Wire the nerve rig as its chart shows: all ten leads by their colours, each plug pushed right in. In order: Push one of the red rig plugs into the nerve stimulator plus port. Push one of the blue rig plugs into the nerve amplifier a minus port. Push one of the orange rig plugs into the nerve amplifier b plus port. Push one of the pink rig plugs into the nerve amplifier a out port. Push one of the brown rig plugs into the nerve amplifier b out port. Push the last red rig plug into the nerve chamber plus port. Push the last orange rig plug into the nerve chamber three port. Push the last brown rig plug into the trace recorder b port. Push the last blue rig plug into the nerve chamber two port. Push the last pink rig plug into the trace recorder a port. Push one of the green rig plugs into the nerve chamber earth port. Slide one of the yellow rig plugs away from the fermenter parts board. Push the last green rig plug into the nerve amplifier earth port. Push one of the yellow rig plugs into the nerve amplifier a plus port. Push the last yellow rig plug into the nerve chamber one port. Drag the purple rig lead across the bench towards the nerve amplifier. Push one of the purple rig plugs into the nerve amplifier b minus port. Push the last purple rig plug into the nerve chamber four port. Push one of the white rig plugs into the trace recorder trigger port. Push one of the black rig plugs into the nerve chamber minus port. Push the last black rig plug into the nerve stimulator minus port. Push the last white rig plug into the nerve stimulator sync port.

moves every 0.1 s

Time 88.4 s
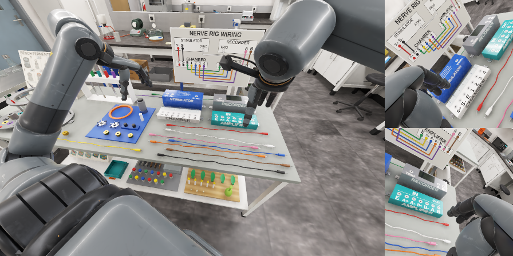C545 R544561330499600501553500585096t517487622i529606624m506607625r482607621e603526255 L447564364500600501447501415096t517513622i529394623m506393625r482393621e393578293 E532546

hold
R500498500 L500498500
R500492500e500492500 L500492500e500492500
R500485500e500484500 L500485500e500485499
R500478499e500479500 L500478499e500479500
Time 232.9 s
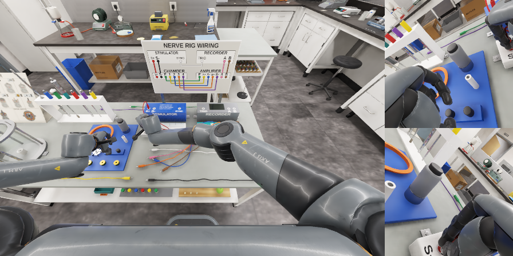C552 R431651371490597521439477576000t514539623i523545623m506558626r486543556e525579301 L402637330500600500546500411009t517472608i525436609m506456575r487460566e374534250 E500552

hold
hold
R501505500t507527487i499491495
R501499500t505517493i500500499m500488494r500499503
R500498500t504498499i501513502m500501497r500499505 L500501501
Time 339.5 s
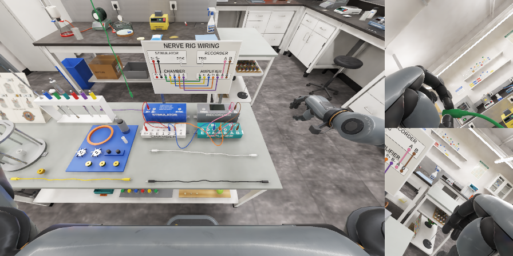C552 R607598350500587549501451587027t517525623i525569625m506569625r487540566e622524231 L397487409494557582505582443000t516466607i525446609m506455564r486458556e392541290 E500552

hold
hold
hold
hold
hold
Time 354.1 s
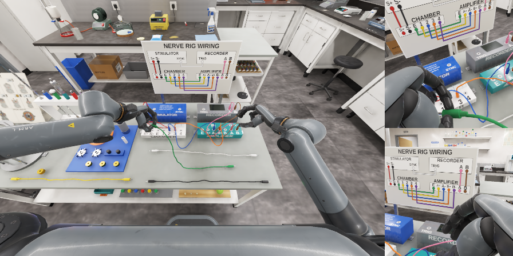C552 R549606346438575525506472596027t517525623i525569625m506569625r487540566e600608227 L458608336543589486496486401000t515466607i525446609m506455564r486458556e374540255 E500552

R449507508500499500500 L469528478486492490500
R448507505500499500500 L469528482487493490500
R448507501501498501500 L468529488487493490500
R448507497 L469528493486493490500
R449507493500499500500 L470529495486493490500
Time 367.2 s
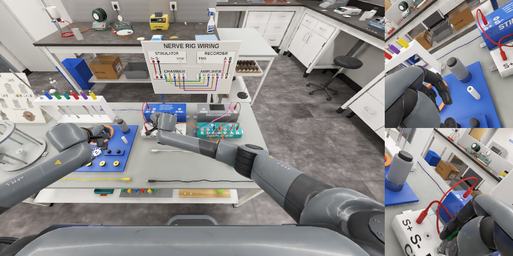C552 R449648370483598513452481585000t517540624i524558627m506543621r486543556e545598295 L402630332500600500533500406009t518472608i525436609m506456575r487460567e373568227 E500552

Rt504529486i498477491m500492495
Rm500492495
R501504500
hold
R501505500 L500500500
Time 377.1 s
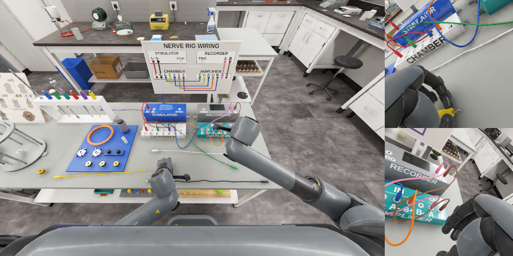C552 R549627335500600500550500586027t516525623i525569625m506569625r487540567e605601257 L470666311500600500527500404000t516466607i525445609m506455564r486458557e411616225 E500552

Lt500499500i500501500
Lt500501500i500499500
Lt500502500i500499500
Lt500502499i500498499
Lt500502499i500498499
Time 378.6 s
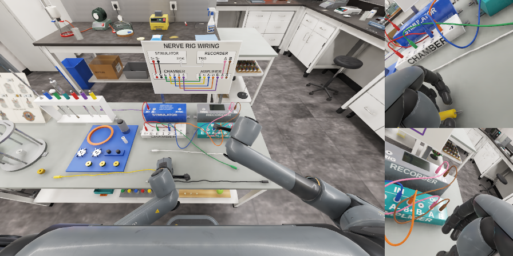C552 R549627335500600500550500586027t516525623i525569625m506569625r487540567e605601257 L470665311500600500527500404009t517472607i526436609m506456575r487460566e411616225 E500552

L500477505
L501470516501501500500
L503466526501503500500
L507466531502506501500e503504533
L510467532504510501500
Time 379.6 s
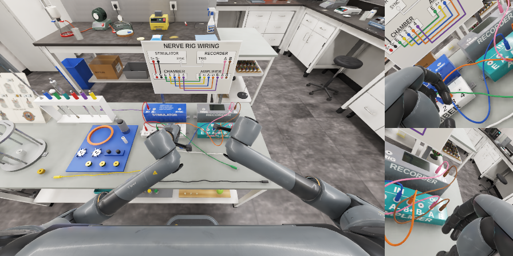C552 R549627335500600500550500586027t516525623i525569625m506569625r487540567e605601257 L480631336501599512495512401009t517472607i526436609m506456575r487460566e413616250 E500552

L507485509503507500500
L503493503
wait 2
L500500500
Rt500499500i500501500
Rt500492502i501510502m500494497
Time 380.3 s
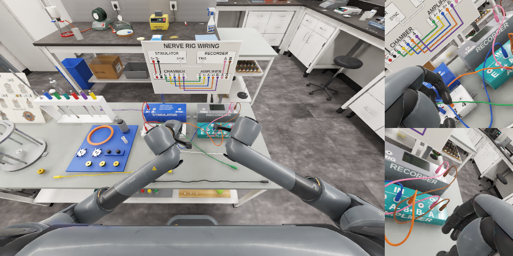C552 R549627335500600500550500586027t516525623i525569625m506569625r487540567e605601257 L481628338501599514491514401009t517472607i526436609m506456575r487460566e413615254 E500552

Rt500479502i502523502m500479479
Rt501470500i503527500m500478464
Rt501471497i503525497m500486462
Rm500495476
Rm500498489
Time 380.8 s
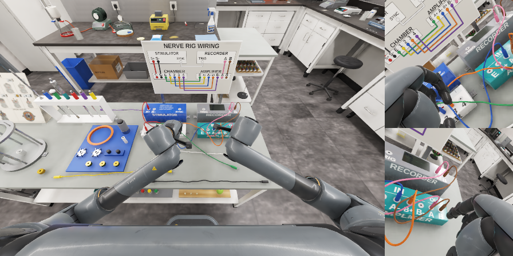C552 R549627335500600500550500586067t517490623i529603624m506544582r487540567e605601257 L481628338501599514491514401009t517472607i526436609m506456575r487460566e413615254 E500552

Rm500499494
Rm500500495
hold
Rm500500499
Lt500501503i500497505m500500503
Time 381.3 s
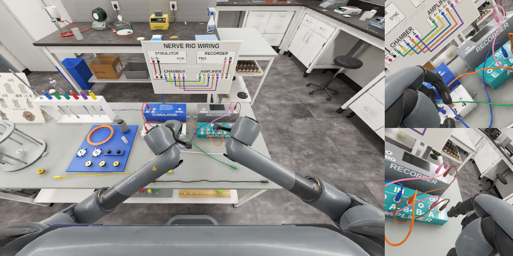C552 R549627335500600500550500586070t517488622i529605624m506544575r487540567e605601257 L481628338501599514491514401009t517472607i526436609m506456575r487460566e413615254 E500552

Lt500510511i501486513m500497518
Lt500525516i502471516m500482538
Lt501531512i503466509m500449544
Lt501528503i502474500m500446530
Lm500461511
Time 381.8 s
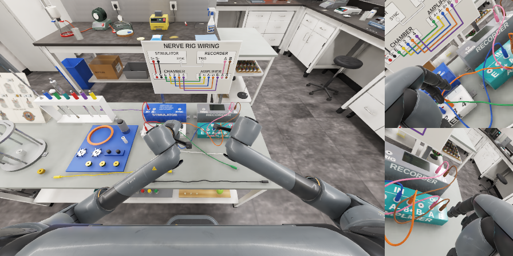C552 R549627335500600500550500586070t517487622i529605624m506544575r487540567e605601257 L481628338501599514491514401089t517507623i529396624m506406626r487460566e413615254 E500552

Lt500509498m500480500
hold
hold
hold
hold
R502507499500502500500t500507502i500495501 L505497502501500496500t500493502i500502501m500501500
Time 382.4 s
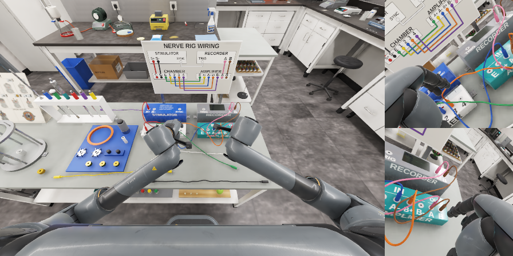C552 R549627335500600500550500586070t517487622i529605624m506544575r487540567e605601257 L481628338501599514491514401096t517513622i529394623m506393625r487460566e413615254 E500552

R504515497500505500500t500513502i499489501 L511494503501500492500t500487502i499507502m500507500
R505523490500508500500t500516499i499486500 L517491504502500488500t500483501i499511501m500511499e505503498
R507528483500510500500t500512496i499488496 L522489504503500484500i499512500m500511500e507505496
R507531478500510500500t500510490i499488489 L525488503504500482500t500490500i499510500m500512500e510507492
R507530476500510500500t500511486i499488485 L525487501504499482500t500489500i499511500m500512500e512507490
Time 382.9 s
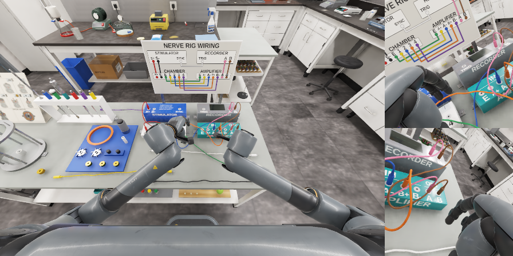C552 R552640329500600500562500578040t518507619i527584620m506544575r487540567e604604249 L492623340525595518495520402069t517494624i528408625m506407625r487460566e417618252 E500552

R506529475500508500500t500511489i500490489 L524487500503499482500t500485500i499512500m500512500
R504528475500506500500t500510494i499490495 L524488497503500482500t500486500i499511500m500512500
R502529477500504500500t500509498i499490499 L524489487504500482500t500490500i499511500m500512500
R501528479t500511499i500495500e502499484 L524489477504499482500t500499500i499512500m500512500
R501525487500501500500i500495499e502499491 L520490475503499485500t500498500i499506500m500505500
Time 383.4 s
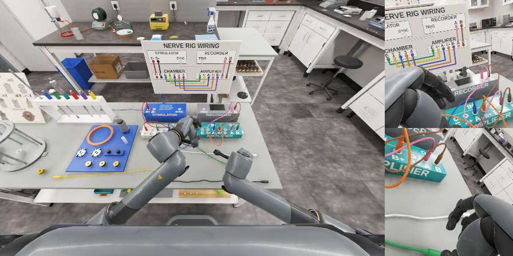C552 R554655316500600500570500571016t518524608i526568609m506544575r487540567e604605237 L506616335554581525504527404034t517477624i526427625m506427625r487460566e424621241 E500552

R501520495t500498499i500498499 L514493479502500489500t500498500i500505500m500505500
R500511500t500500498i499492497m500500498r500501498 L507497489t500496499i500502499m500501499
R499504501t500498500i500497500m500501500r500501500 L502500497500500498500t500499500i500502500m500502500
Rt500502500i500499501m500500501 Lt500497500i500502500m500502500
Ri500499501m500500501r500500501 Lt500492498i500505499m500504499r500500498
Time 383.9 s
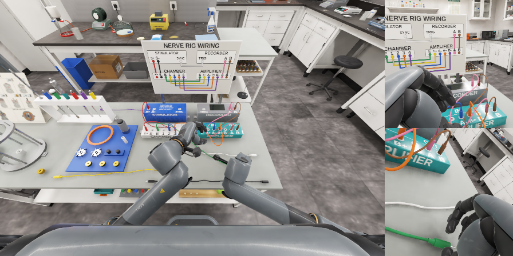C552 R554661315500600500570500571011t518526607i525563608m506544574r487541566e604606236 L510614330562574526507528404027t517475623i525432625m506431624r487460567e426622234 E500552

Ri500501500 Lt499500500i500499500m500500501r500500501
Rt500503499i500498499 Li500498500m500499500r500500501
Rt500502500i500501500 Lr500500501
Ri500501501 Lt500502500
hold
hold
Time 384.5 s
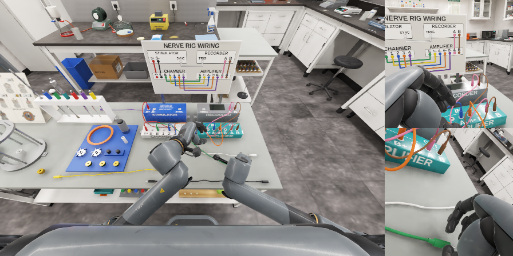C552 R554661315500600500570500571008t518529607i525564609m506544575r487541567e604606237 L510614330562574526507528404026t516475623i525432624m506432624r487460567e425622234 E500552

R501501500
R502503500
R503504500500501500500
R503504500
R503504500500501500500
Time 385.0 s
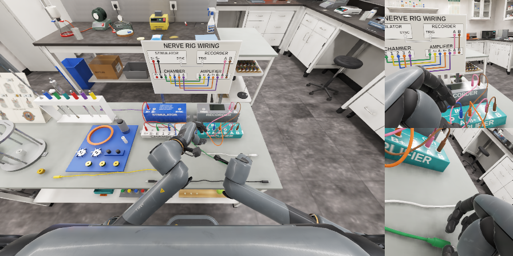C552 R555662315500600500571500571008t518529607i525564609m506544575r487541567e604606236 L510614330562574526507528404027t516475623i525432624m506432624r487460567e425622234 E500552

R502505500
R501506500
R500506500
R500505500
R499505500
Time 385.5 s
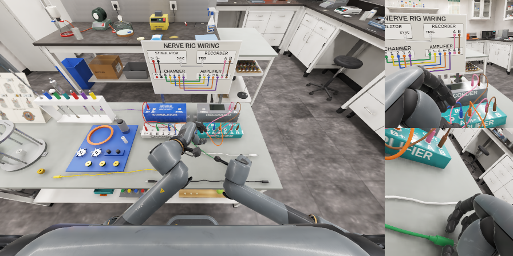C552 R556666315500600500571500570008t518529607i525564609m506544575r487541567e604606236 L510614330562574526507528404027t516475623i525432624m506432624r487460567e425622234 E500552

R500506500
R500505500
R500500500
hold
hold
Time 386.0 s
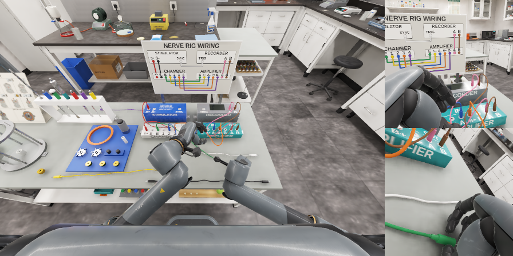C552 R556666316500600500571500570008t518529607i525563609m506544575r487541567e603606236 L510614330562574526507528404027t516475623i525432624m506432624r487460567e425622234 E500552

R500500500i500501500
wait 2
Rt500501500i500499500
Rt500504500i500496500
hold
R500501500i500496500
Rt500502500i500496500
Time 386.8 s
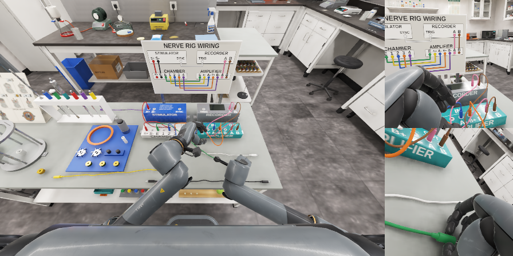C552 R556666316500600500571500570003t518533607i525560608m506544575r487541567e603606236 L510614330562574526507528404027t516475623i525432624m506432624r487460567e425622234 E500552

Ri500496500
Rt500499500i500500501
Rt500500499i500499499m500500499
Rt500502498i500497498m500500497r500500497
Rt501504498
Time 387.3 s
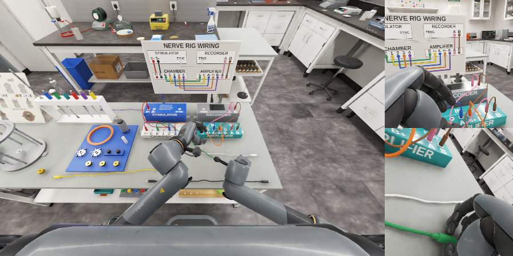C552 R556666316500600500571500570002t518533607i525558608m506544574r487541567e603606236 L510614330562574526507528404027t516475623i525432624m506432624r487460567e425622234 E500552

R500501500t501505499i500496499m500500497r500500497
Rm500500497r500500497
R500501499m500500497r500500497
Rt500504499i499496498m500500497r500500497
Rm500500497r500500497
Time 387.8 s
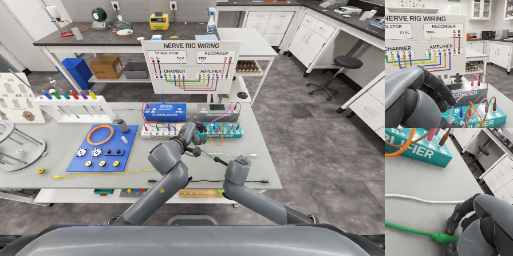C552 R556667316500600500571500570000t518534607i525557608m506544569r487541561e603606236 L510614330562574526507528404027t516475623i525432624m506432624r487460567e426622234 E500552

Ri500495498m500500497
Rm500500497r500501497
hold
Rt501504499m500501498
R500500500t501505499r500501499
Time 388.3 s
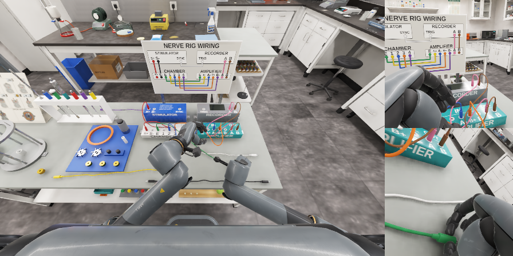C552 R556667315500600500571500570000t517534607i525556608m506545564r487542557e603606236 L510614330562574526507528404027t516475623i525432624m506432624r487460567e426622234 E500552

R500492500t501508497i499492496r500501500
R500480501r500501500
R497469508499499503500t502509496i499491495m500500499
R493464516498496507500
R489469521497493511500e505495514
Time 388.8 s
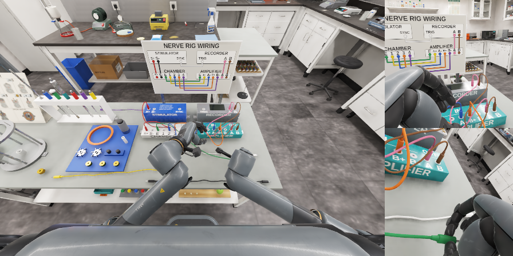C552 R553653320493600498568506573000t516535607i525556608m506545563r486543557e604605238 L510614330562574526507528404027t516475623i525432624m506432624r487460567e426622234 E500552

R487477520497492513500e505495513
R486483515496492515500e504496508
R485486509496491515500
R485488504497491515500
R485489501497491515500
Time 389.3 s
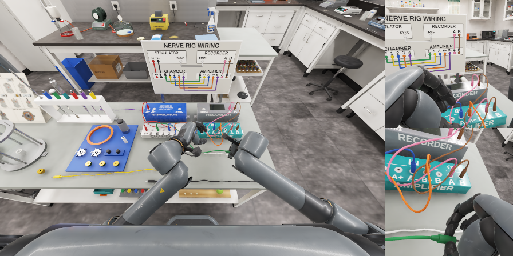C552 R545645325470595489553526581000t516535607i525556608m506545563r486543557e606603241 L510614330562574526507528404027t516475623i525432624m506432624r487460567e425622234 E500552

R485490499496491515500
R485490498496491515500
R485491502496491515500
R485491507496491515500
R485490510496492516500
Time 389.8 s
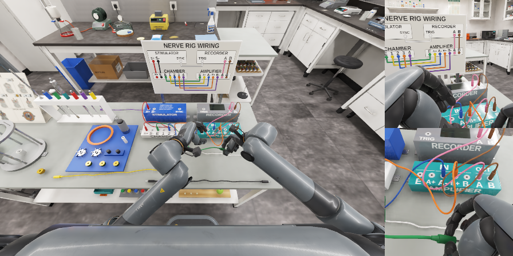C552 R535639326446580474526545585000t516535607i525556608m506545563r486543557e607603242 L510614330562574526507528404027t516475623i525432624m506432624r487460567e425622234 E500552

R485490511496492516500 L500501501
R485491511496491515500 L503503505
R484491510497491514500 L507507509
R487493508497493512500 L512512504
R491495506498495509500 L515516497
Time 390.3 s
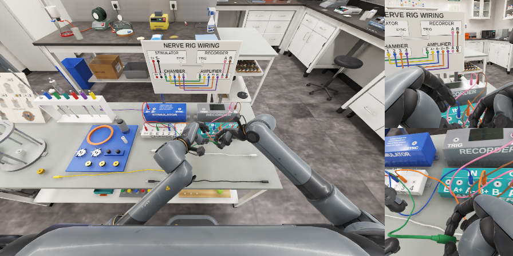C552 R527634330433562460500554584000t516535607i525556608m506545563r486543557e604604248 L514618331562574526507528404027t516475623i525432624m506432624r487460567e428623235 E500552

R495496503499498505500 L514516494
L512513495
L507507498
R500501500500500500500
hold
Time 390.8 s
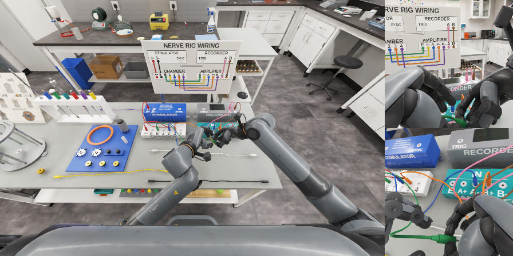C552 R526633331431560459498554584000t516535607i525556608m506545563r486543557e603605250 L518623330562574526507528404027t517475623i525432624m506432624r487460567e431623233 E500552

R500500500 L500500500
L501501499
L505507500
L509513501
Rt504509496i499491495 L511514501
L510512501
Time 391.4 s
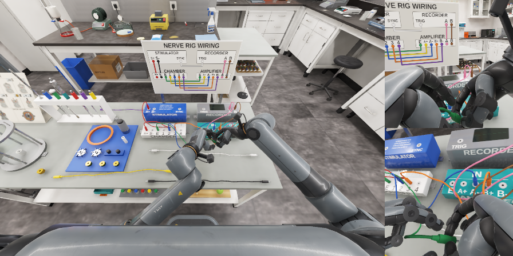C552 R526633331431560459498554584000t516535607i525556608m506545563r486543557e603605250 L521627331562574526507528404027t516475623i525432624m506432624r487460567e434624232 E500552

L506507500
hold
hold
L500500500
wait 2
Lt500496500i500504500m500504500
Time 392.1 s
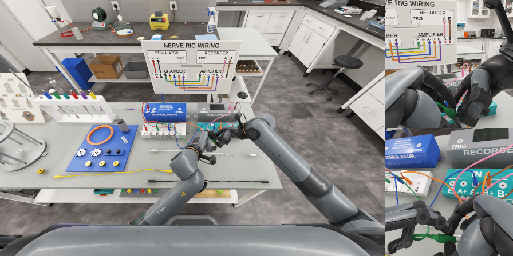C552 R526633331431560459498554584000t517535607i525556608m506545563r486543557e603605250 L523629331562574526507528404027t517475623i525432624m506432624r487460567e435624232 E500552

hold
Lt500496500i500504500m500504500
Lt500497500i500504500m500504500
Lt500497500i500504500m500504500
Lt500496500i500505500m500504500
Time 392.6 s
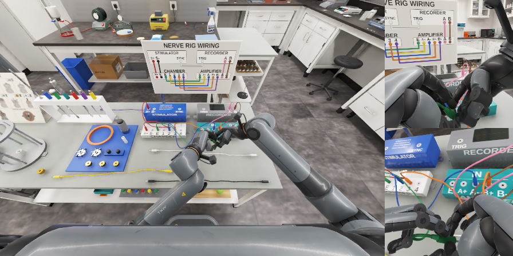C552 R526633331431560459498554584000t517535607i525556608m506545563r486543557e603605250 L523629331562574526507528404016t516470623i525438625m506438624r487460567e435624232 E500552

Lt500501500i500505500m500504500
Li500501500m500504500
Lt501498500i500501500m500501500
Lt501489497i500505498m500503498r500500499
Lt502479494i499510497m500508496r500500497
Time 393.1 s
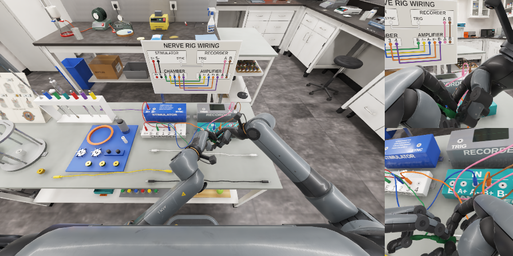C552 R526633331431560459498554584000t517535606i525556608m506545563r486543557e603605250 L523629331562574526507528404009t516467623i525441624m506442624r487460566e435624232 E500552

Lt504470488i499515494m500513493
Lr500500497
Li499514494m500510495r500500497
Lr500500497
Lt504478490i499515494m500510495r500500497
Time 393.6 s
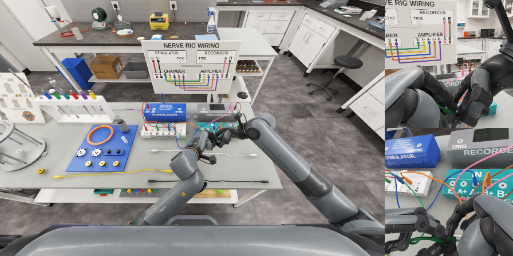C552 R526633331431560459498554584000t517535606i525556608m506545563r486543557e603605250 L523629331562574526507528404000t516461621i524443624m506445623r487460561e435624232 E500552

Lm500511495r500500497
hold
Lt504477490r500499498
hold
Rt502505499i499494497
Rt500501500i500499500 Li499516494r500499499
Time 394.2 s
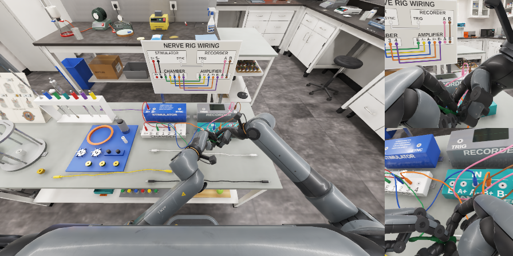C552 R526633331431560459498554584000t516535607i525556609m506545563r486543557e603605250 L523629331562574526507528404000t515461621i524443624m506445623r487459558e435624232 E500552

Rt500499500i500501500
Rt500498500i500501500
Ri500502499
Rt501497500i500502500
Rt501494502i501507500m500499503r500499503
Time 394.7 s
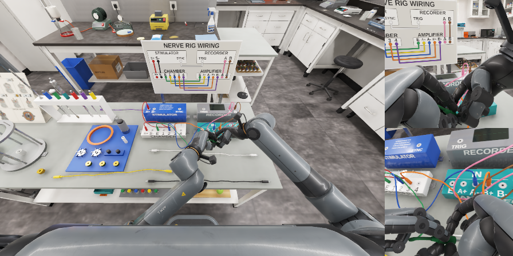C552 R526633331431560459498554584003t516533606i525559609m506545563r486543557e603605250 L523629331562574526507528404000t515461622i524443625m506445623r487458557e435624232 E500552

Rt501492502m500499507r500499505
Rt501493502i500504500m500498507r500499505
Rt502494501m500500507r500499505
Rt502495501m500500505r500499505
Rt502496501r500499504
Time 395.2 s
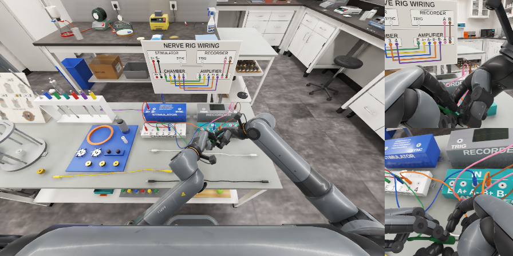C552 R526633331431560459498554584012t517526607i526564609m506543574r487541565e603605250 L523629331562574526507528404000t515461622i524443625m506445623r487458557e435624232 E500552

R502497501
R509491505t502499500
R515486510t502500500
R518485511t500503500m500500501
R516487509t499504500
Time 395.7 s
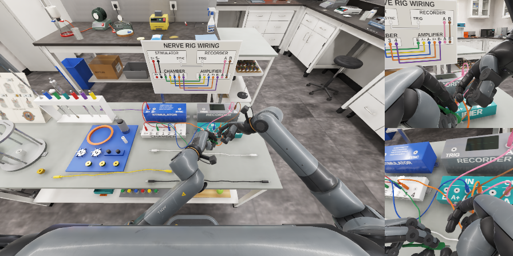C552 R532628334431560459498554584013t519525608i526564609m506543574r487540567e605603251 L523629331562574526507528404000t515461622i524443625m506445623r487458557e435624232 E500552

R508492505
hold
R500500500
hold
R502500500501500499500
R505500501502501496500
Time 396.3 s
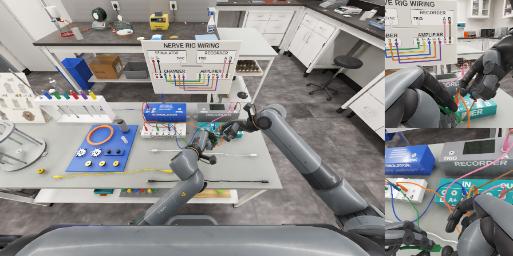C552 R534626336432561459498554584009t518528608i526564609m506543575r487540567e606601252 L523629331562574526507528404000t515461622i524443625m506445623r487458557e435624232 E500552

R510500501504501492500 L500500502500500501500
R515500502506502488500 L498499508500502504500
R519501503507502485500 L497499516500503508500
R520501503508502484500 L496499523500504512500e493497540
R520501503508503484500 L495499528499505515500e493494546
